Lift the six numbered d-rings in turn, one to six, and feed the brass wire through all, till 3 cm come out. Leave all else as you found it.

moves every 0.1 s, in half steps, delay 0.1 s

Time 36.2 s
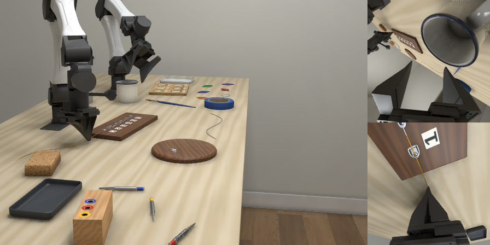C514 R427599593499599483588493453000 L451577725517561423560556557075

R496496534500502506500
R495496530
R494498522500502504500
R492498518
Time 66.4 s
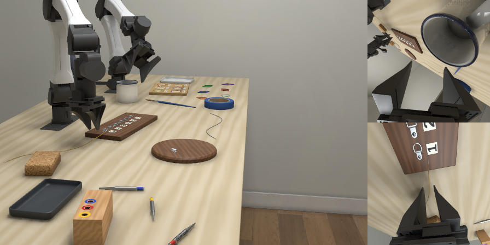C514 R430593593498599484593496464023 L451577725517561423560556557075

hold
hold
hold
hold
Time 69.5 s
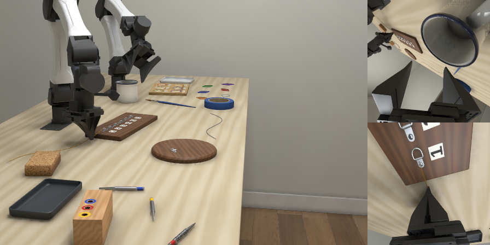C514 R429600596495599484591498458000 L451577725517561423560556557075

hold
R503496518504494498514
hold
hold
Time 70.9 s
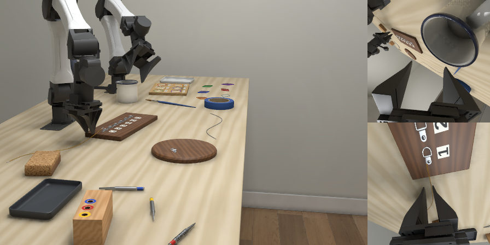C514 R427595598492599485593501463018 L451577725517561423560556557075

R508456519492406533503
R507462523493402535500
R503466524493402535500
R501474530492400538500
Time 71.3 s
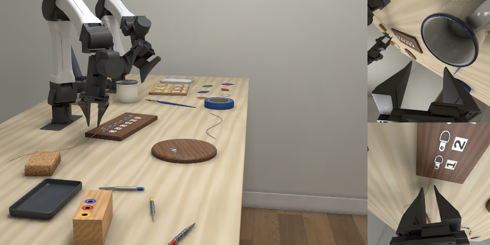C514 R430591601488597477599514507025 L451577725517561423560556557075

R501480530492398538504
R511486528488398535500
R519494525487400531500
R522502528486404529500
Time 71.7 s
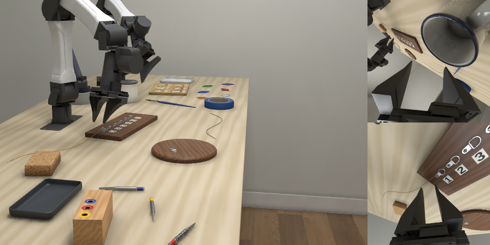C514 R434589606487594469586526545029 L451577725517561423560556557075

R527506530486408525500
R527514530487418522500
R519524527491432521500
R508528519493450520500
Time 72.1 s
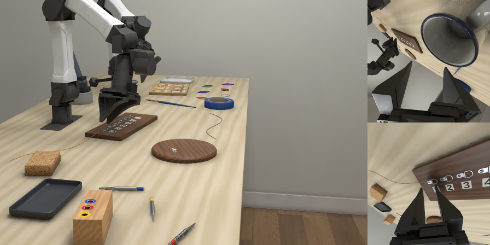C514 R438591613490592462554537576029 L451577725517561423560556557075

R497528510494466517500
R494522502
hold
hold
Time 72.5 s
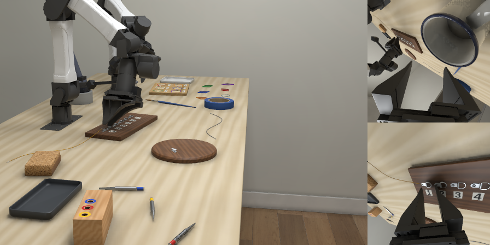C514 R439594617492591460534541585029 L451577725517561423560556557075

R496510495
R496510495
R494514490495498504500
R491518484495502504500
R487524484496502506500
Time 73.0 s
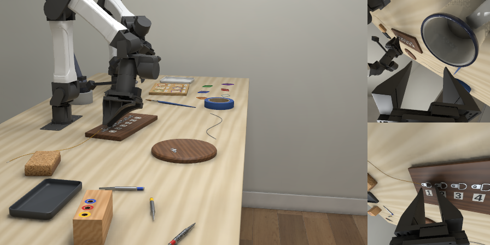C514 R439594616492591459533541585029 L451577725517561423560556557075

R483528485497500508500
R483528485
R482528483499500507500
R486522486502500504500
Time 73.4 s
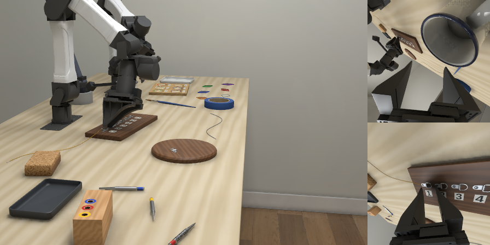C514 R439595615492590458534542584029 L451577725517561423560556557075

R487520488504500500500
R476516495508500503500
R466512496509502507500
R477498496507500506500
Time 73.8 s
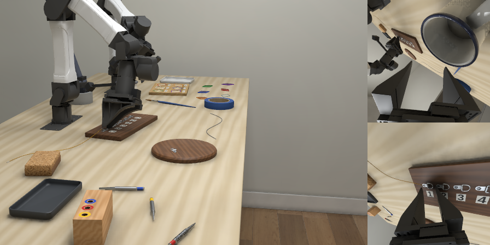C514 R438596614492591459534541585029 L451577725517561423560556557075

R489486494504500500500
R494480491
R499476492502498499500
R501472491
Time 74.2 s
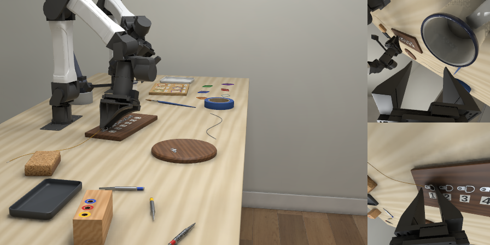C514 R437595613491592461534540585029 L451577725517561423560556557075

R506472489500496496500
R514472481498496490500
R520474475495496487500
R506476478499498492500
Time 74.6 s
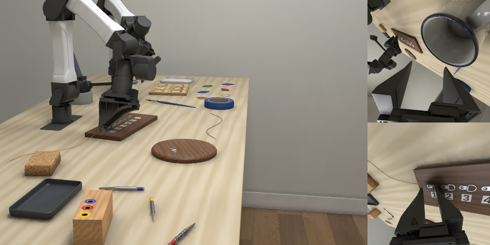C514 R436594612490592461533540585029 L451577725517561423560556557075

R492476481501498497500
R492470481
R497464482500500496500
R503464486
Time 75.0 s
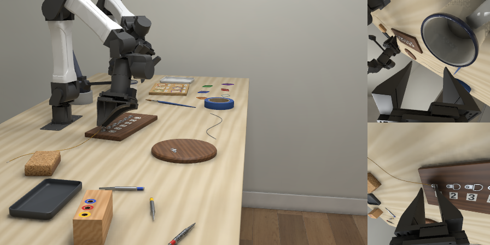C514 R435593610490591461534540585029 L451577725517561423560556557075

hold
R507478495500498494500
hold
hold
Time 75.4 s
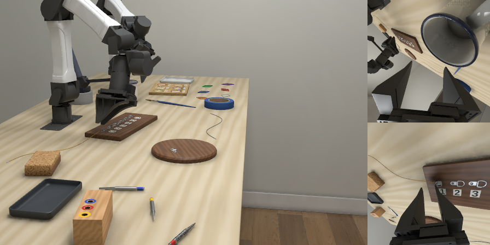C514 R435590608490591460534541585029 L451577725517561423560556557075

R502494506506524489500
R499502509511550485500
R498500501512580476500
R502498488511598469497
R502500480511608468500
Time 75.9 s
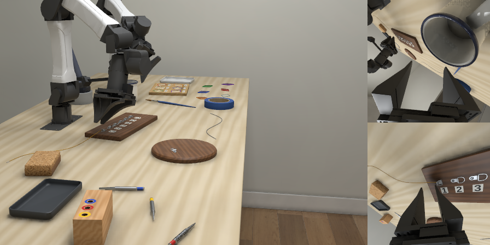C514 R434590607489593464552536577028 L451577725517561423560556557075

R503500475509612464500
R501500471509612464500
R502502469508612462500
R509504459507612458500
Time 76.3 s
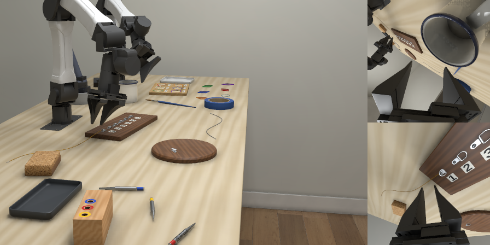C514 R432590602487595472588524541026 L451577725517561423560556557075

R515508451503612455497
R506520457505610459500
R498530464506604463500
R492534469507592469500
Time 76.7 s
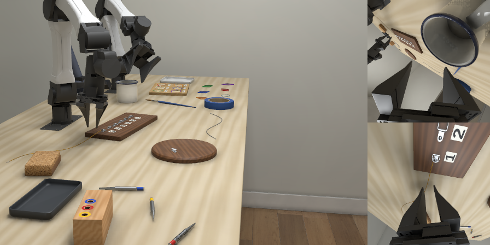C514 R429591596490597479599509493023 L451577725517561423560556557075

R488536477507576475500
R488538492508556482500
R494536500508538488500
R502530504507524491500
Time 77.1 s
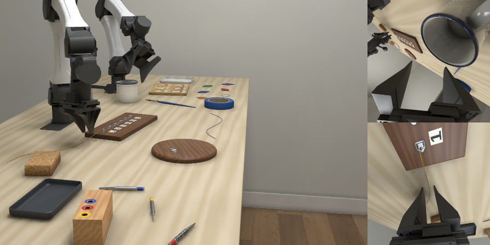C514 R426594592493598483592500461023 L451577725517561423560556557075

hold
hold
hold
R503522497502498495500
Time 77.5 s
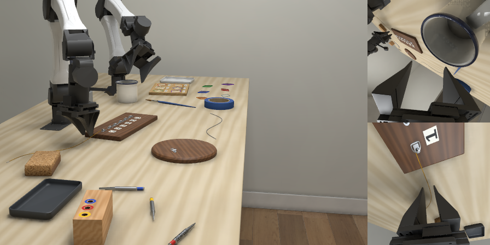C514 R426596592494599484588498453023 L451577725517561423560556557075

R503528490502492495500
R500536489
R498542494
R497542499505494496500
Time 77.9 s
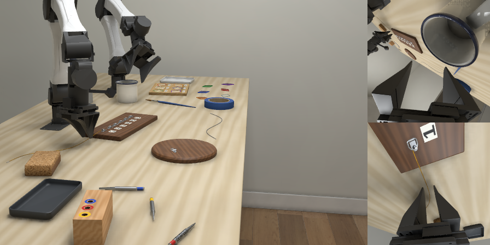C514 R426597590495599484589497454023 L451577725517561423560556557075

R498538505
R498534505506496498500
R499528507
hold
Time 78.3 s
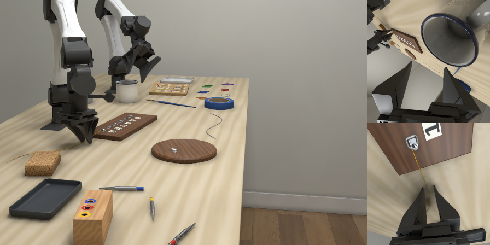C514 R425601590495599484590497456023 L451577725517561423560556557075

R500522506506498498500
R500522506506498498477
hold
hold
hold
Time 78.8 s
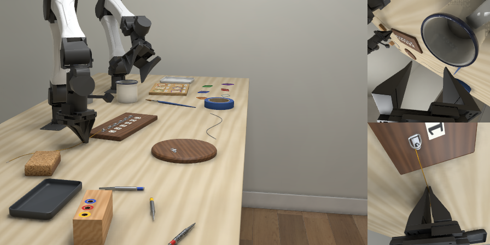C514 R425601590495599485590498456000 L451577725517561423560556557075

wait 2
R502508514503502501500
R498496522500504504500
R499492530500504506500
R501492539
R503490544500502506500
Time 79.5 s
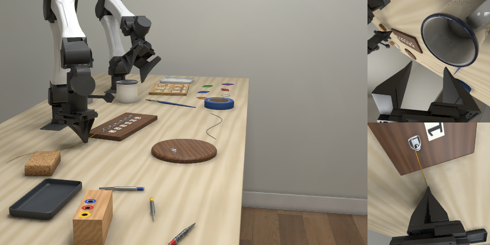C514 R425601591494599485590498456000 L451577725517561423560556557075

R503492544
R503492540498500505500
R502494538
R500494532
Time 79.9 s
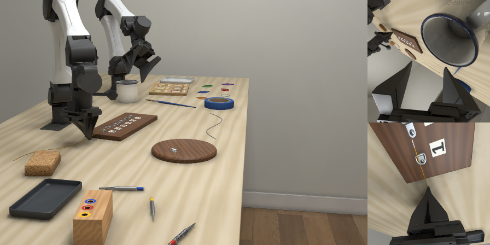C514 R427600596494599485590499457000 L451577725517561423560556557075

R498496527500500504500
hold
hold
hold
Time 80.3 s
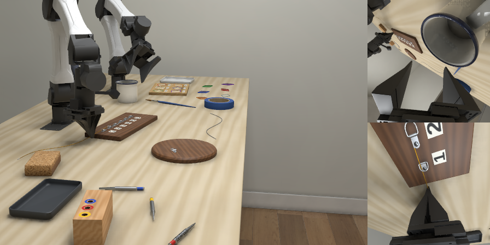C514 R429599598494599484591499458000 L451577725517561423560556557075

hold
R490498513500502504514
hold
hold
hold
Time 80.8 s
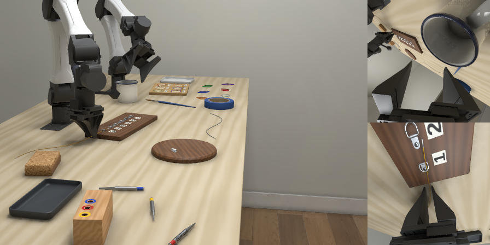C514 R429599599494599484591499458014 L451577725517561423560556557075

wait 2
R486496508499500503500
R483496505498498501500
R483496505497498499500
R487498505498496496500
R491498504498498494500
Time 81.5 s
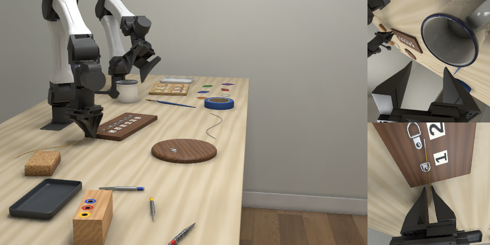C514 R428599599494599484591499458014 L451577725517561423560556557075

hold
R497498503497498493500
hold
hold
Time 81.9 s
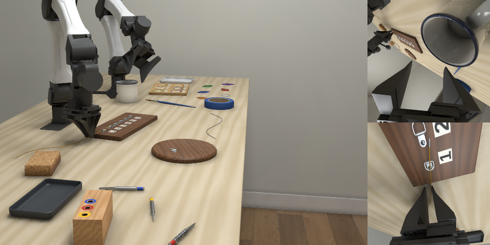C514 R426599599494599484591498458014 L451577725517561423560556557075

R504496498
R513498490496500495500
R519500484495502498500
R517500484496502502500
R514498486499504503500
